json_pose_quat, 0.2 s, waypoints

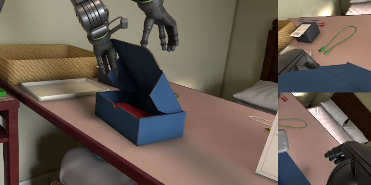R 520 -26 1031, 0 0 -100, 98 19 0, 81, tips 12 -10 103, 18 88 105, 3 90 105, -10 90 102, -23 87 86. L 499 113 934, 25 -28 -93, -58 -81 9, 0, tips 12 -31 105, 14 -45 106, 4 -42 103, -10 -37 102, -23 -40 92. Base. Camera -1 -614 1124, 61 74 -27, 79 -61 10
{"right": {"position": [0.520, -0.026, 1.031], "rotation": [0.002, 0.638, 0.770, 0.001], "gripper": 0.081, "thumb": [0.012, -0.010, 0.103], "index": [0.018, 0.088, 0.105], "middle": [0.003, 0.090, 0.105], "ring": [-0.010, 0.090, 0.102], "little": [-0.023, 0.087, 0.086]}, "left": {"position": [0.499, 0.113, 0.934], "rotation": [0.099, 0.937, -0.293, 0.164], "gripper": 0.000, "thumb": [0.012, -0.031, 0.105], "index": [0.014, -0.045, 0.106], "middle": [0.004, -0.042, 0.103], "ring": [-0.010, -0.037, 0.102], "little": [-0.023, -0.040, 0.092]}, "base": [0.000, 0.000, 0.000]}

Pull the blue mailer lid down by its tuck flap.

{"right": {"position": [0.517, -0.024, 1.029], "rotation": [0.001, 0.637, 0.771, 0.000], "gripper": 0.080, "thumb": [0.013, -0.010, 0.103], "index": [0.018, 0.089, 0.104], "ring": [-0.010, 0.089, 0.102], "little": [-0.023, 0.088, 0.085]}, "left": {"position": [0.499, 0.113, 0.932], "rotation": [0.102, 0.936, -0.295, 0.160], "thumb": [0.009, -0.045, 0.100], "index": [0.017, -0.029, 0.100], "little": [-0.023, -0.039, 0.092]}}
